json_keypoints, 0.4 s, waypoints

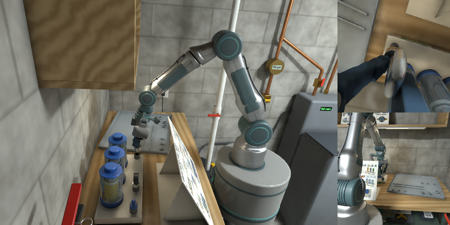R 526 219 118, 18 9 -98, -47 88 0, 11. Base. Camera 51 1014 720, 34 -84 -42, -91 -40 7
{"arm": {"points": [504.8, 208.2, 235.5, 533.5, 205.5, 117.9, 518.8, 232.9, 117.8]}, "base": [0.0, 0.0, 0.000]}

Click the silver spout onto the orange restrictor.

{"arm": {"points": [505.3, 208.5, 229.1, 531.3, 210.6, 111.5, 521.8, 228.2, 111.4]}, "base": [-0.1, -0.1, 0.000]}
